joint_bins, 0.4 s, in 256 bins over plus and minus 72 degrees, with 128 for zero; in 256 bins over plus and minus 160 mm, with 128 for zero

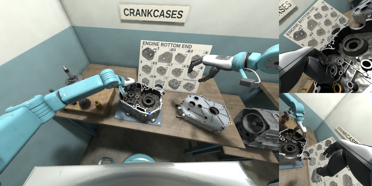R joints 66 82 -56 122 89 -41 -1, 473 -277 303, 23 18 -96, 74 60 29, 48, tips 15 15 125, 21 78 125, 4 78 126. L joints 63 29 -71 98 42 -59 31, 527 48 121, 4 -2 -100, -80 60 -4, 46, tips 15 -16 125, 24 -77 125, 6 -77 126. Torso joints 315. Base. Camera 140 -2 603, 61 -1 -79, -2 -100 0

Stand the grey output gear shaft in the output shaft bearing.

128 128 128 128 128 128 128 127 128 128 128 128 128 128 128 128 128 132 130 130 133 132 124 129 132 128 130 128 128 126 128 128 126 128 128 128 128 128
